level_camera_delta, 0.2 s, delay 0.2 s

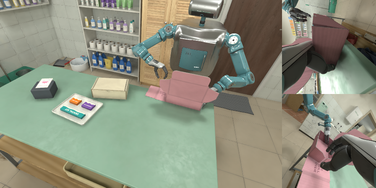R 168 567 907, 29 94 -19, 79 -34 -51, 39, tips 15 20 125, 21 74 125, 4 74 125. L 422 664 720, -30 76 -58, 93 10 -34, 9, tips 15 -35 124, 21 -58 124, 4 -60 125. Base. Camera 1465, 2 63 78, 100 -3 0

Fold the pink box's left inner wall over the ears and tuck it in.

R496505506498501497501t500500500m500500500 L499509497496501500512t500507499i500492501m500492500 B500500500
